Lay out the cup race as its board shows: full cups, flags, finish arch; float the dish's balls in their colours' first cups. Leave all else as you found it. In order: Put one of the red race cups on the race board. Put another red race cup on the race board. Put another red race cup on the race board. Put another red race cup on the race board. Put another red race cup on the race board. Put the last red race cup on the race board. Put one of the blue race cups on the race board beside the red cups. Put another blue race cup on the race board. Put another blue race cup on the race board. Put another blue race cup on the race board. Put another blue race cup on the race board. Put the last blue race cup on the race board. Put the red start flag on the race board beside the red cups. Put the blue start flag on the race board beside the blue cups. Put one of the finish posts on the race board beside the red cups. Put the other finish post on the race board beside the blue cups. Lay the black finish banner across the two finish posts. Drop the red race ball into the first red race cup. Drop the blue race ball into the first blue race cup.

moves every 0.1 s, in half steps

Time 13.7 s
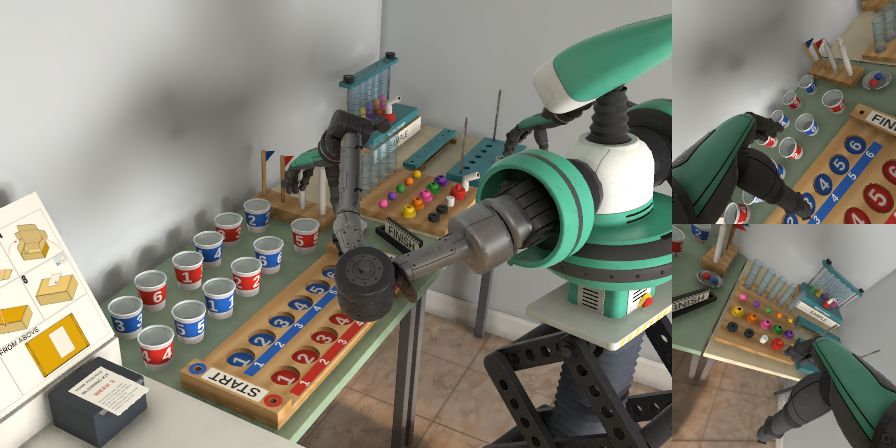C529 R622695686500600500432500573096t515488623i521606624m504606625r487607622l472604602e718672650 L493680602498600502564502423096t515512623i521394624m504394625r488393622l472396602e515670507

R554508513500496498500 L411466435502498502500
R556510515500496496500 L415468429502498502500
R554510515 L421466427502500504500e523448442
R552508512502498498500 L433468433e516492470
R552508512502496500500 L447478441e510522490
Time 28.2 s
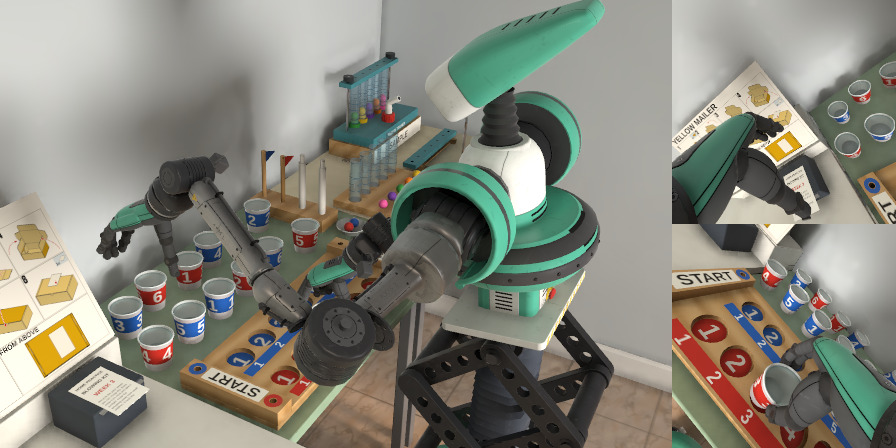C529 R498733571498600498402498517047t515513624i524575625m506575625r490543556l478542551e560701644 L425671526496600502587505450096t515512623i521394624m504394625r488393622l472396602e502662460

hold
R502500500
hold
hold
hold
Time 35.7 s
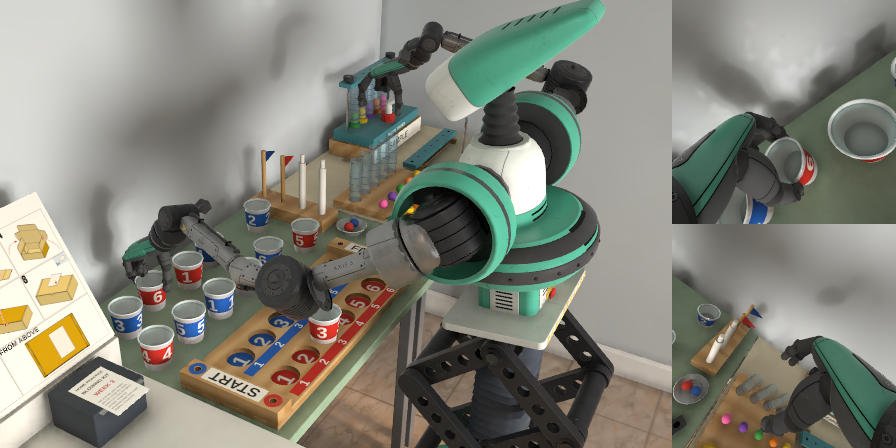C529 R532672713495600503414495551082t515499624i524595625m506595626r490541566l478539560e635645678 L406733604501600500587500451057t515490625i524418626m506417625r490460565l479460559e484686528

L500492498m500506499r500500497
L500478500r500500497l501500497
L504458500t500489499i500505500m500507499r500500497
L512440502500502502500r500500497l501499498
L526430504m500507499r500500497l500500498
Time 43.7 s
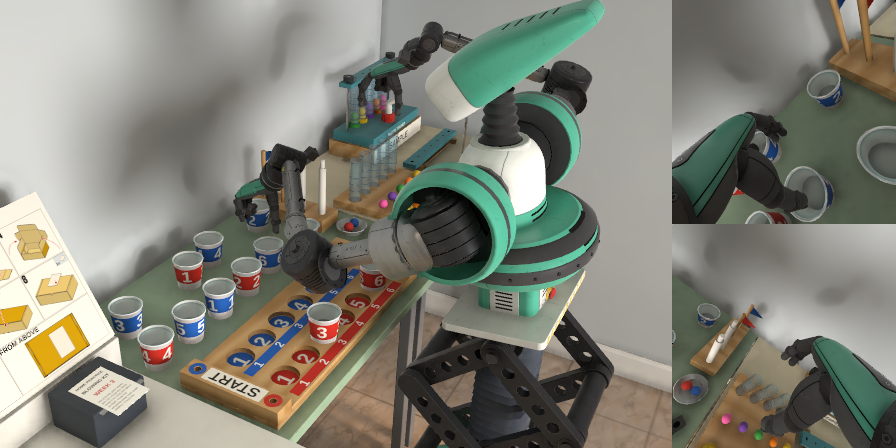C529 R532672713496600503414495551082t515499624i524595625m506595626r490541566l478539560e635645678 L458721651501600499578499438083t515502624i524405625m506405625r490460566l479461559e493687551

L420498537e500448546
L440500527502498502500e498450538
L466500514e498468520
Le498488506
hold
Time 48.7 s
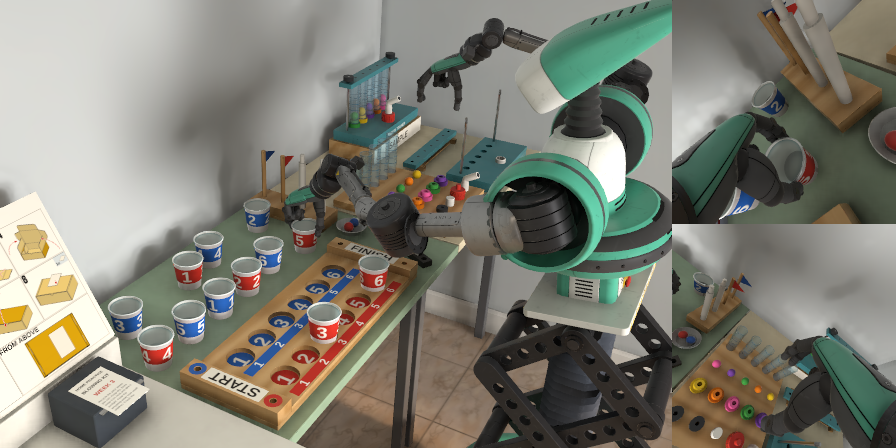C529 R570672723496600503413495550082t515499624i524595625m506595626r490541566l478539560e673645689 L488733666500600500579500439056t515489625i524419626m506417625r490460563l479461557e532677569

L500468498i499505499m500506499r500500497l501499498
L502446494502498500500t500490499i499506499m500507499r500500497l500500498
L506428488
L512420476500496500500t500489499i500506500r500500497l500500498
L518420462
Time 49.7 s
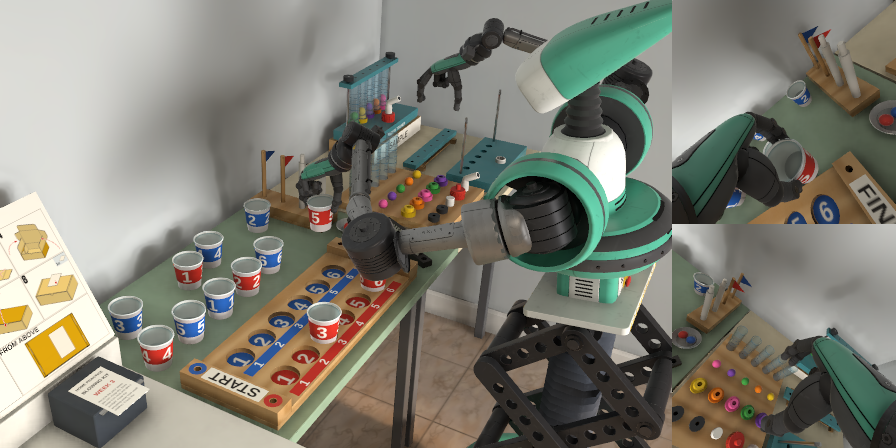C529 R570672723496600503413495550082t515499624i524595625m506595626r490541566l478539560e673645689 L498706643499600501583501444051t515486624i524422625m507420625r490459557l478459552e520676547

L543496410498496498500
L545500408498494498500i500505500m499506499r500499499l500499499
L545500408498494498500e497508420
L543502408498494498500e501504420
L543506410e505504420
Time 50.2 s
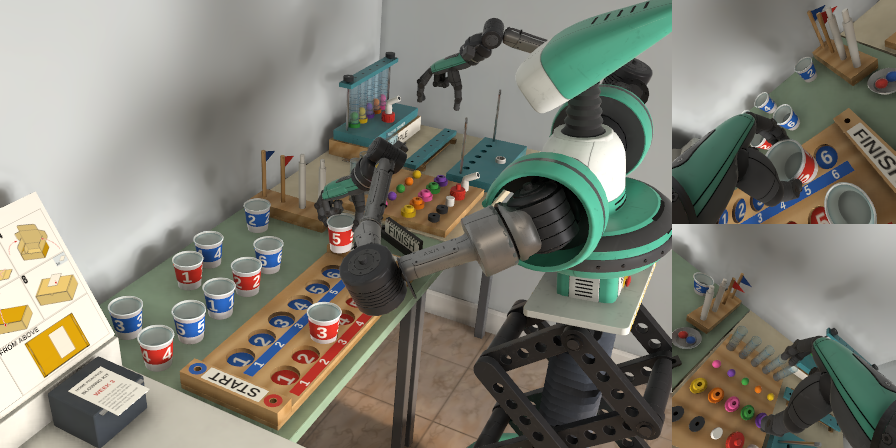C529 R570672723496600503413495550082t515499624i524595625m506595626r490541566l478539560e673645689 L509706619499600501585501448049t515486624i524422625m506421625r490458556l478458551e519679525

L541510414500496498500e511504420
L537516420e513502424
L529520436498498500500t500489499i499505499m500506499r500499500e515500438
L522526454498498500500e514502456
L512532476
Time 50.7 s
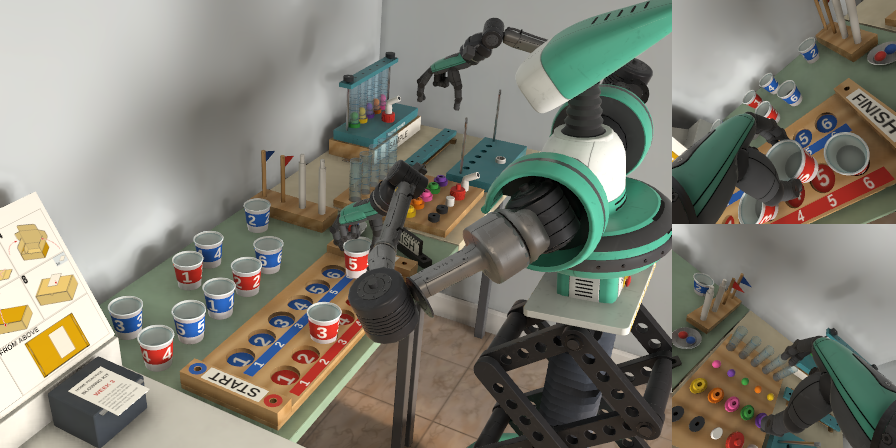C529 R570672723496600503414495550082t515499624i524595625m506595626r490541566l478539560e673645689 L517711602499600501586501450048t515485624i523423625m506421625r490457556l478458551e522680507

L504540490
L500540498
L500534500
L500520500
hold
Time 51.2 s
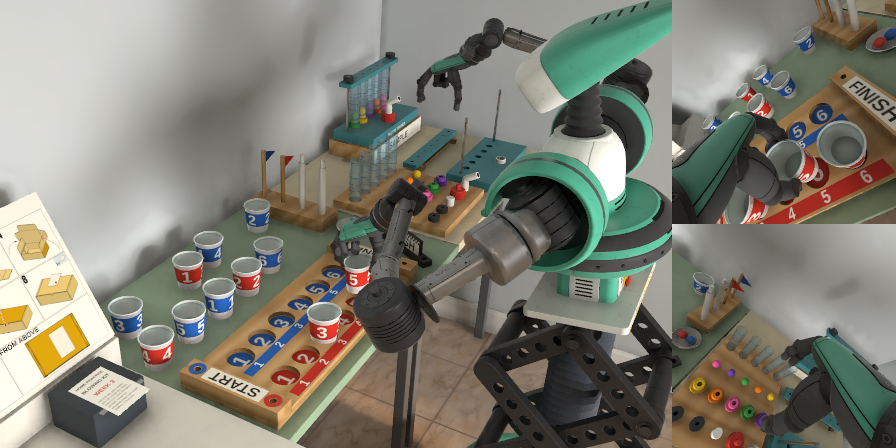C529 R570672723496600503413495550082t515499624i524595625m506595626r490541566l478539560e673645689 L517719602500600501586501450047t515485624i523423625m506422625r490457556l478458551e525682505

hold
hold
L504518504498500500500
L506536506496500500500
L504540504
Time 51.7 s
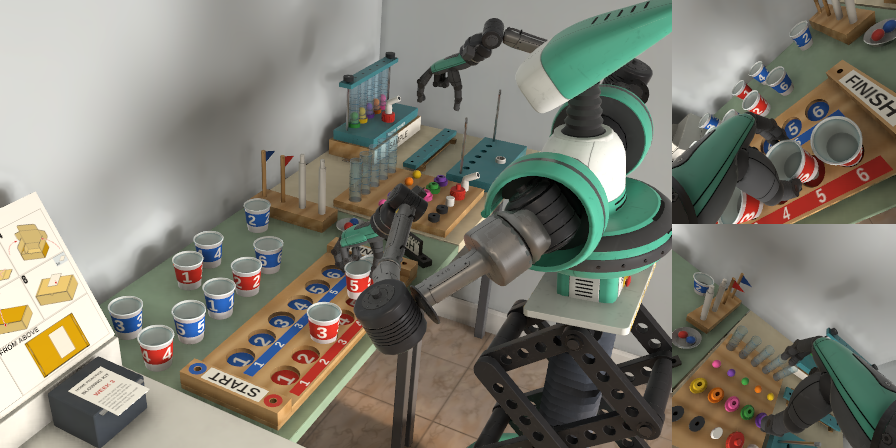C529 R570672723496600503414495550082t515499624i524595625m506595626r490541566l478539560e673645689 L518724603500600499586499450047t515485624i523423625m506422625r490457556l478458551e525684506

L500532502
L500524500
L502518498
L502516498
L500514500
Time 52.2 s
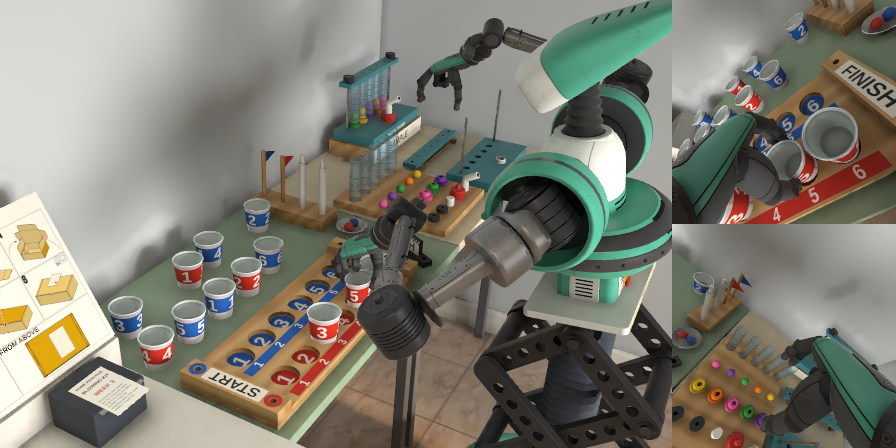C529 R570672723496600503413495550082t515499624i524595625m506595626r490541566l478539560e673645689 L518730603500600499586500450047t515485624i523423625m506422625r490457556l478458551e527686505

L500508500
hold
hold
Li500505500
Lt500496500i500499501m501500500r500501502l500501501
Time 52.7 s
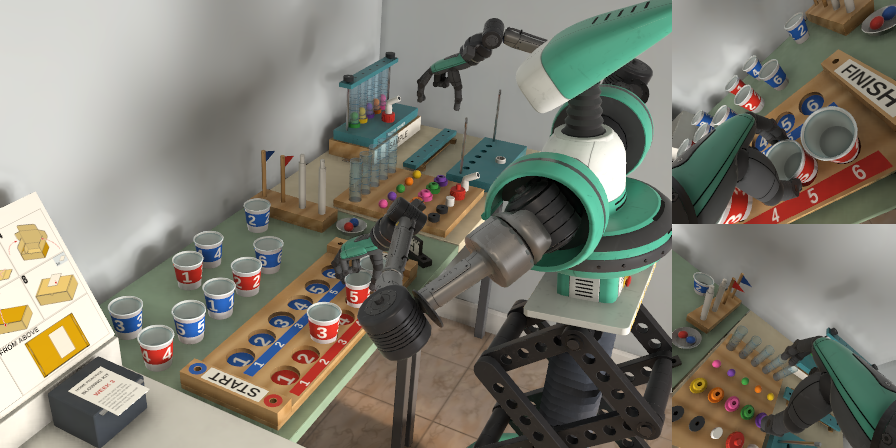C529 R570672723496600503414495550082t515499624i524595625m506595626r490541566l478539560e673645689 L518730603500600499587500450047t515485624i523424625m506422625r490457556l478458551e527687505

Lt500508501i500489501m500490501r500504504l501502505
Lt500516500i500482500m500484500r500502508l501503506
L498502500t500517500m500485500r500501507l501502506
Lt500510499
Lr500500502
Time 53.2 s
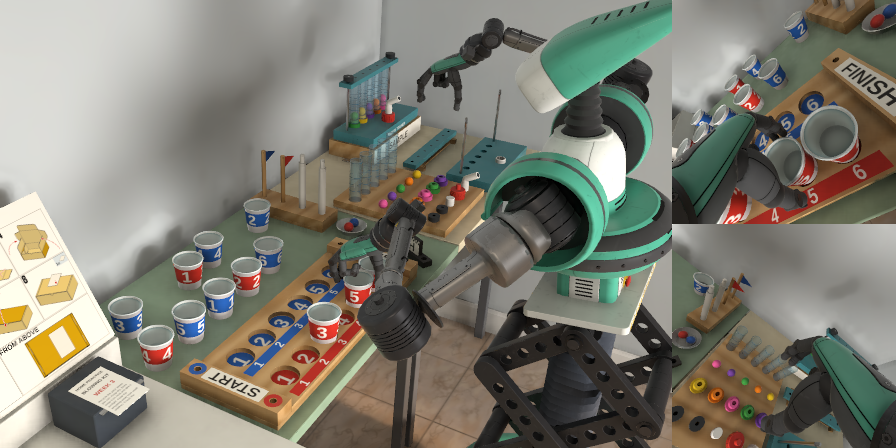C529 R570672723496600503413495550082t515499624i524595625m506595626r490541566l478539560e673645689 L518731603500600499587500450081t515501624i523406626m506405626r490460565l479461558e527687505

Lr500500501l500500502
L502496500r500500501
L502478500l500500501e490488504
L498460500
L490460502
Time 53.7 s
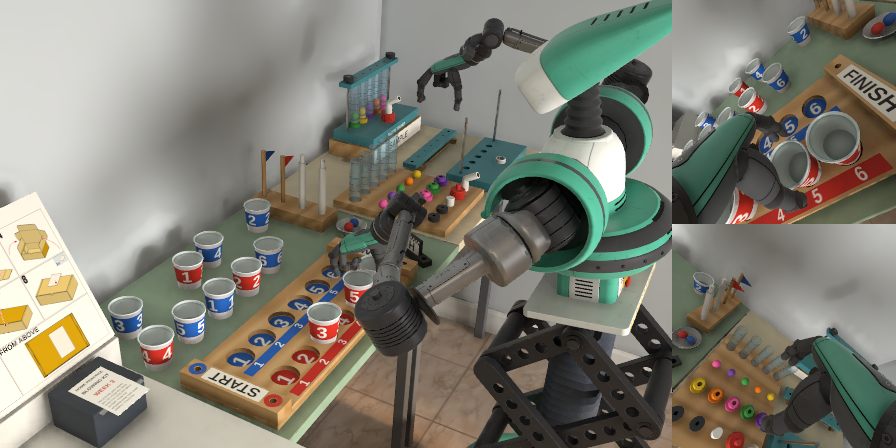C529 R570672723496600503413495550082t515499624i524595625m506595626r490541566l478539560e673645689 L518726603500600499587500450082t515501624i523405626m506404626r490460566l479461560e525685506

L478468506
L450478512
L422486519
L406492525
L398494525
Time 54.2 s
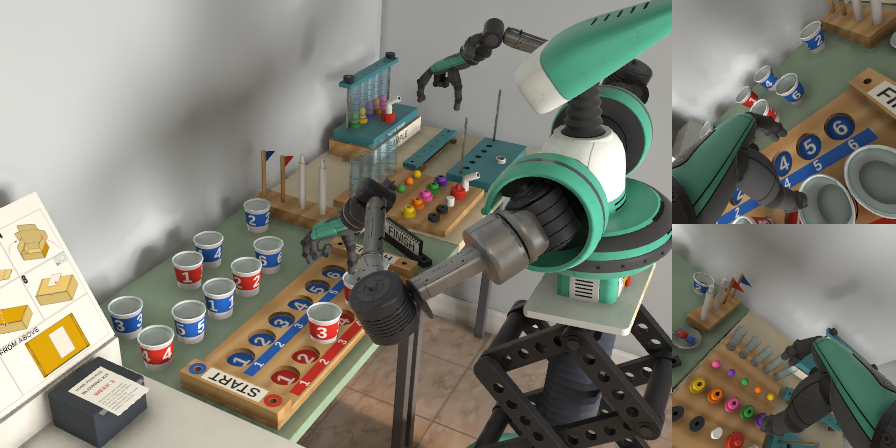C529 R570672723496600503414495550082t515499624i524595625m506595626r490541566l478539560e673645689 L500722607500600498586499450082t515501624i523405626m506404626r490460566l479461560e523682509

L396496525e486486528
L396498525e486486534
L396498525e488488540
L394498525e490490546
L396498525e490488552
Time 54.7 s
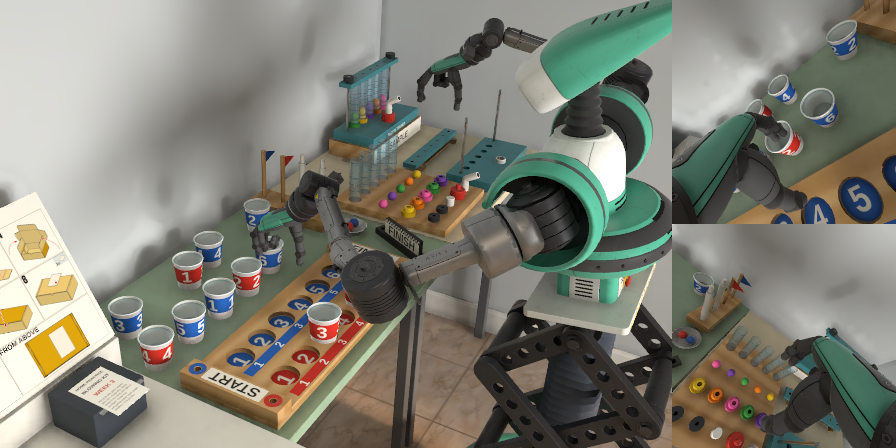C529 R570672723496600503414495550082t515499624i524595625m506595626r490541566l478539560e673645689 L473721614501600498586499450082t515501624i523405626m506404626r490460566l479461560e519679519

L400500525e489488556
L414500521502500502500e494488552
L436500515
L464498508
hold
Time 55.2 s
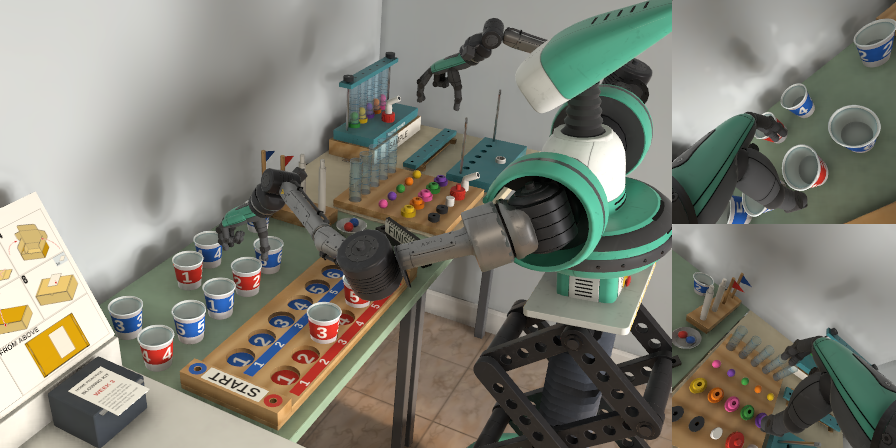C529 R570672723496600503414495550082t515499624i524595625m506595626r490541566l478539560e673645689 L456721619501600499586499449082t515501624i523405626m506404626r490460566l479461560e518676531

hold
hold
L500500500
hold
L500510502
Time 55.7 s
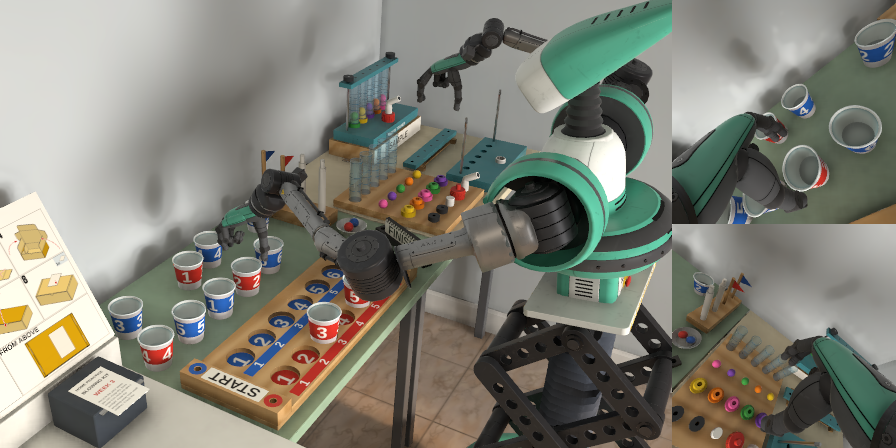C529 R570672723496600503414495550082t515499624i524595625m506595626r490541566l478539560e673645689 L456721619500600499586500450082t515501624i523405626m506404626r490460566l479461560e518676531

L502530502
L502546502
L502550500
L500542500
L500530500
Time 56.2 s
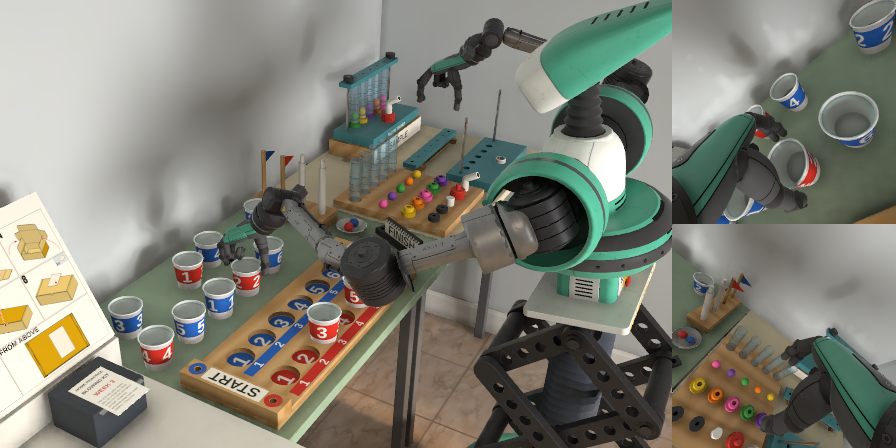C529 R570672723496600503413495550082t515499624i524595625m506595626r490541566l478539560e673645689 L456732619500600499586500450082t515501624i523405626m506404626r490460566l479461560e520680533

L500516500
hold
hold
hold
Lt500493500i500505500m500505500
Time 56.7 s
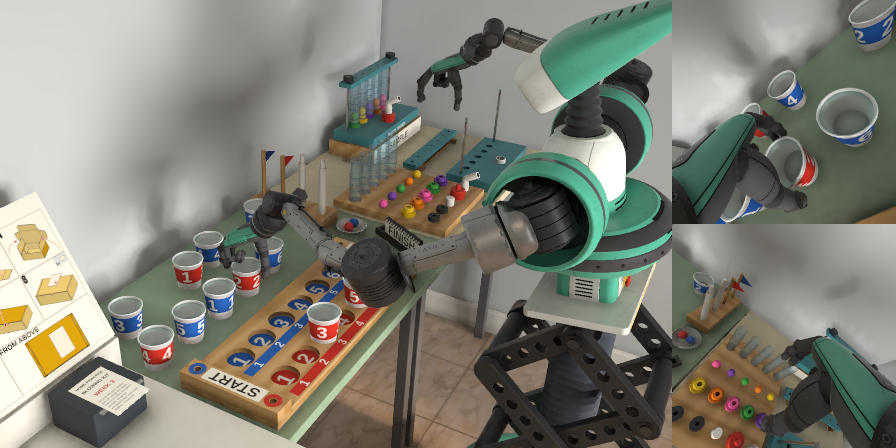C529 R570672723496600503414495550082t515499624i524595625m506595626r490541566l478539560e673645689 L456734619500600500586500450081t515501624i523405626m506405626r490460566l479461560e520681533

Lt500488500i500511500m500511500
Lt500487500i500511500m500512500
Lt500488500i500511500m500512500
Lt500498500i500501500m500501500
Lt500493500i500502500m500503499r500500499l500500499
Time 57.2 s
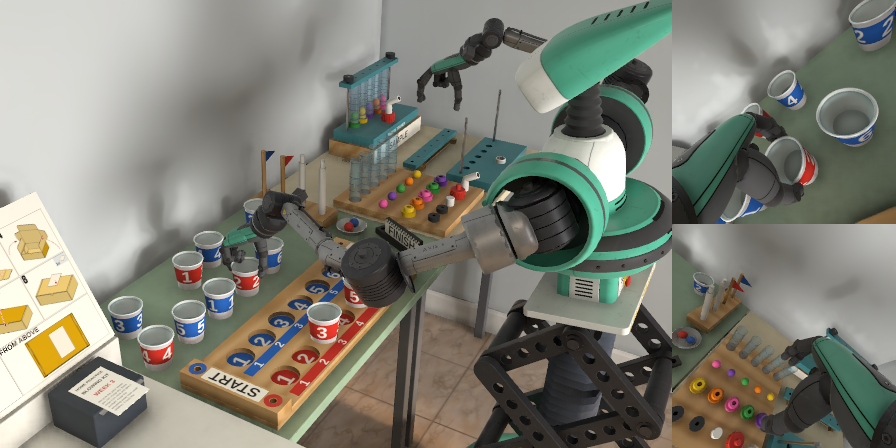C529 R570672723496600503414495550082t515499624i524595625m506595626r490541566l478539560e673645689 L456734619500600500586500450059t515491624i524417626m506416626r490460566l479461560e520681533

Lt500488500i500504500m500505499r500500497l501500497
hold
L500492500t501489499r500500497l501499497
L502478500i500505500m500506499r500500497l501499497
L502456498
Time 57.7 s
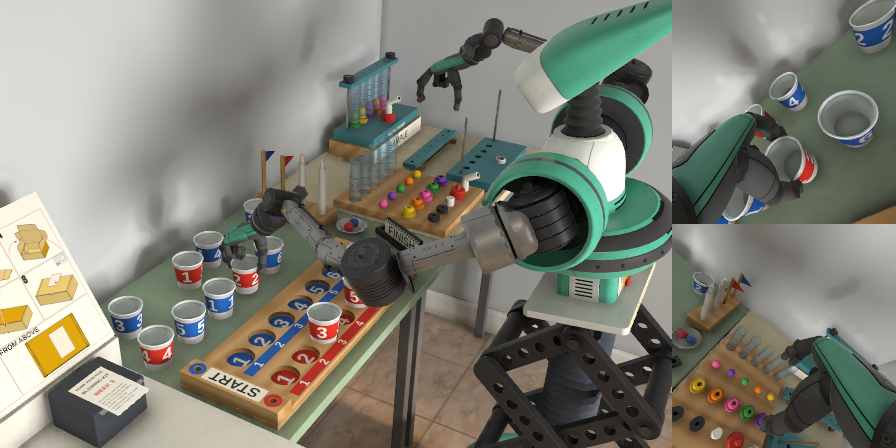C529 R570672723496600503413495550082t515499624i524595625m506595626r490541566l478539560e673645689 L456731619500600499586500450055t515487624i524417626m506416625r490460561l479460555e520680533

L504436492502500500500t500490499i499506499m500506499r500500497l500500498
L508422482e486474470
L516420470t500490499m500507499r500499497l500500498e488472458
L524428454e493478444
L533438440e501482430
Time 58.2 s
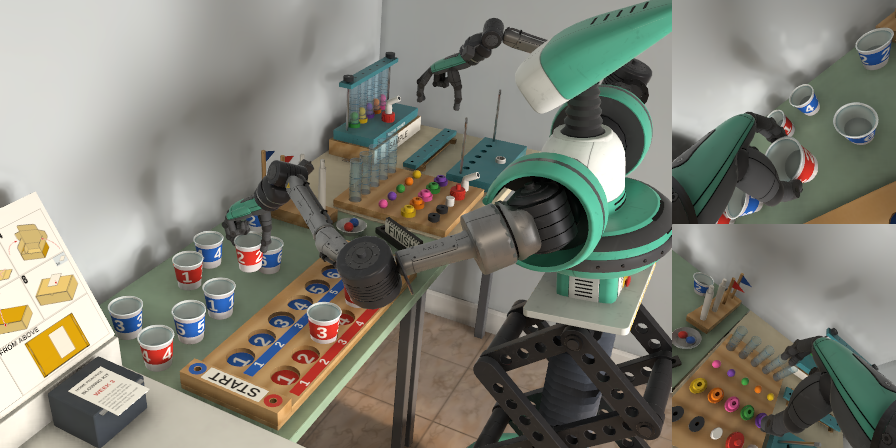C529 R570672723496600503413495550082t515499624i524595625m506595626r490541566l478539560e673645689 L460712611499600500586501450052t515486624i523419625m507418625r490459558l479460553e517674523

L541454428t500489499i500505500r499499498l500499499
L545466420
L547484414
L547492410i500505500m500506499r500498499l500499499
L547498410
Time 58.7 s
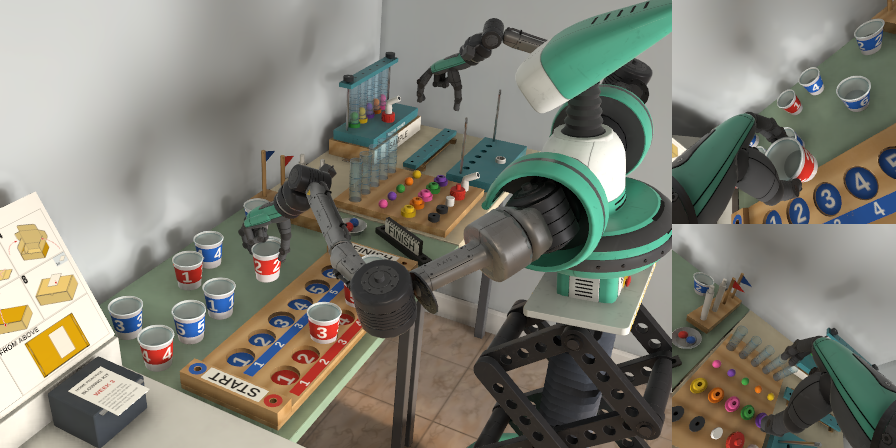C529 R570672723496600503413495550082t515499624i524595625m506595626r490541566l478539560e673645689 L472706590499600500586501450050t515485624i524420625m507419625r490458556l478459551e522671500

L547500410
L549500412
L549502412
L547506412t501490499i500505499m499506499
L545510412
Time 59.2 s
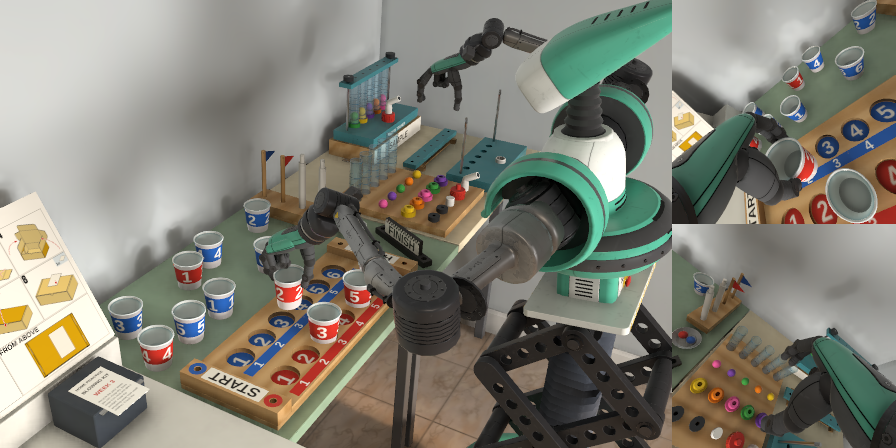C529 R570672723496600503413495550082t515499624i524595625m506595626r490541566l478539560e673645689 L484707567499600500586501450049t515484624i524421625m506420625r490457556l478458551e535661476

L541514422
L535518438
L524524458
L512530478
L502540492
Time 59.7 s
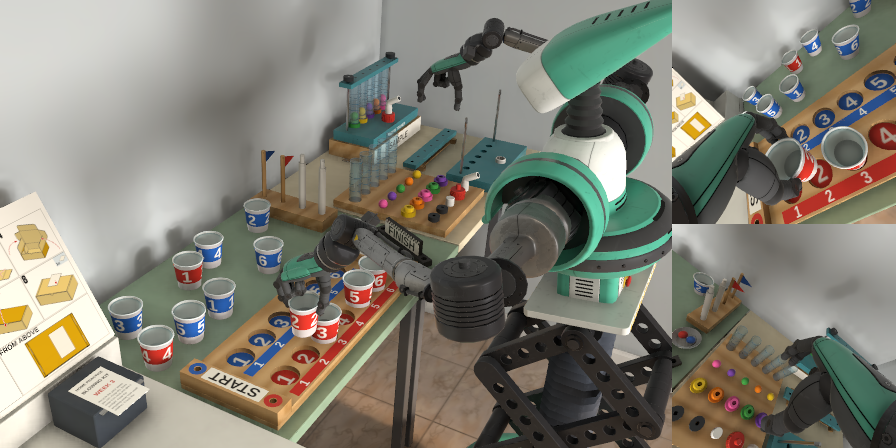C529 R570672723496600503414495550082t515499624i524595625m506595626r490541566l478539560e673645689 L490714555500600500586500450048t515484624i524422625m506420625r490457556l478458551e547647466

L500552498
L500554500
L500546500
L500528500t500489499i499505500m500506499
L500510500
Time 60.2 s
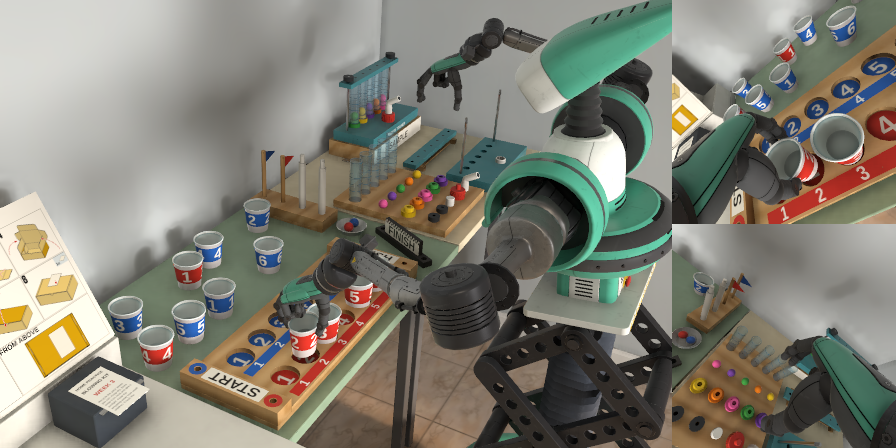C529 R570672723496600503413495550082t515499624i524595625m506595626r490541566l478539560e673645689 L490725555500600500586500450048t515484625i524422625m506421625r490457556l478458551e545651467

hold
hold
L502508502498500502500
L504516504496500502500
L504520504
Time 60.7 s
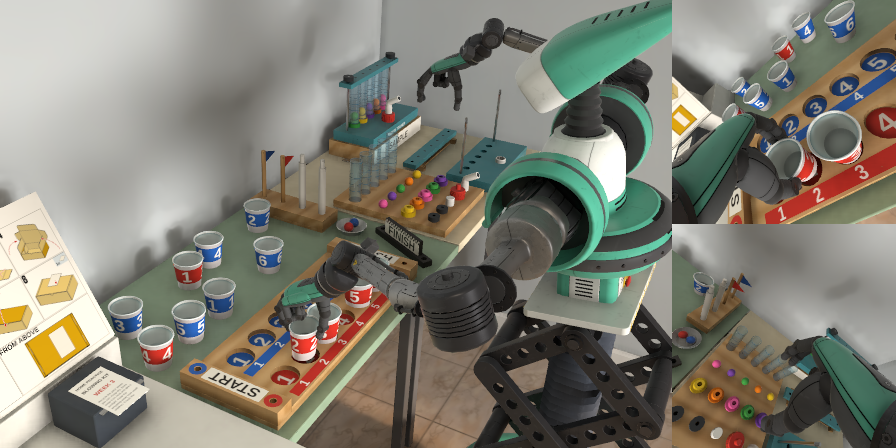C529 R570672723496600503414495550082t515499624i524595625m506595626r490541566l478539560e673645689 L491727555499600499586500450047t515483625i523422625m506421625r490457556l478458551e544653468

L502518502
L500518500
L500516500
L500510500
hold
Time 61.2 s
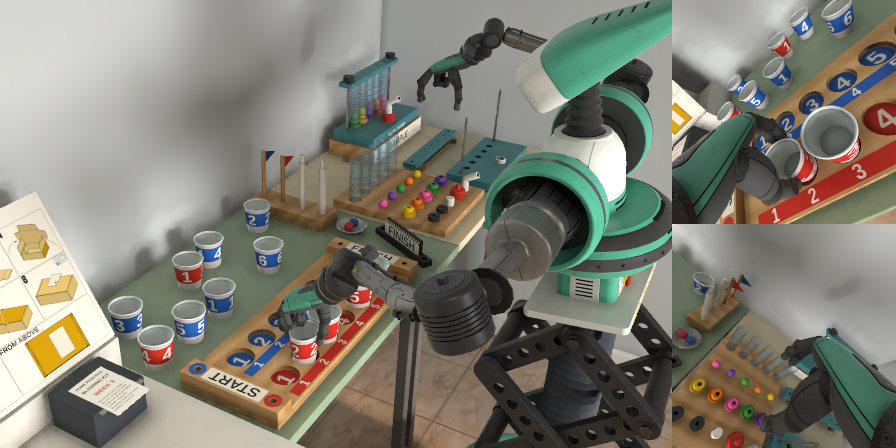C529 R570672723496600503414495550082t515499624i524595625m506595626r490541566l478539560e673645689 L491731555499600499586500450047t515483625i523422625m506421625r490457556l478458551e543655468

hold
Li500505499m500506499
Lt500496500i500500501m500501500r500501502l500501501
Lt500509501i500490501m500491501r500501503l501502505
Lt500517500i500484500m500484500r500502508
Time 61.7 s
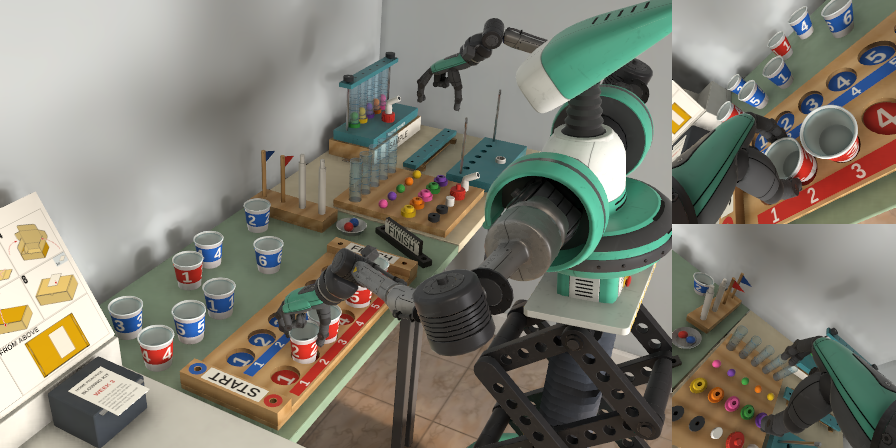C529 R570672723496600503414495550082t515499624i524595625m506595626r490541566l478539560e673645689 L491731555499600499586500450056t515487625i523416626m506416626r490458558l478460554e543655468

Lt500518499i500485499m500485499r500501505l501501507
Lt500511499m500492499
L500500500r500500502
Lr500500502l500500501
L500496500r500500502
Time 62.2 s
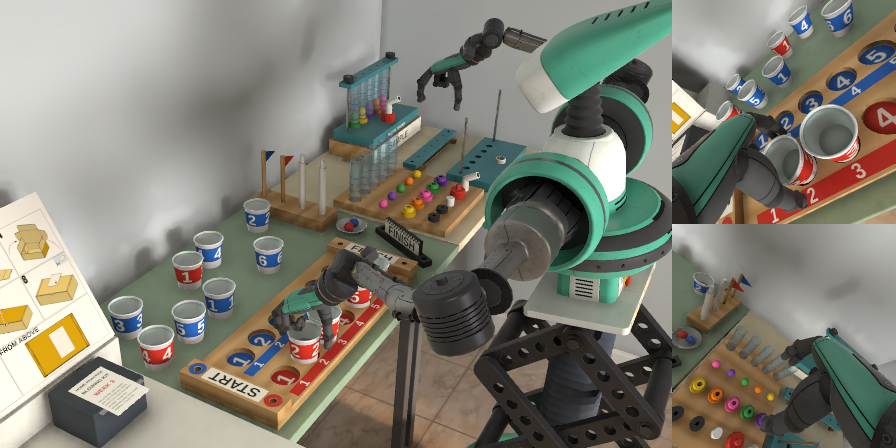C529 R570672723496600503414495550082t515499624i524595625m506595626r490541566l478539560e673645689 L491732555499600498587500450082t515502624i524405625m506405625r490459564l479461559e543655469

L500476500
L498456500r500501501
L484452500500498500500r500501501
L464464500500494500500
L430480497500490500500
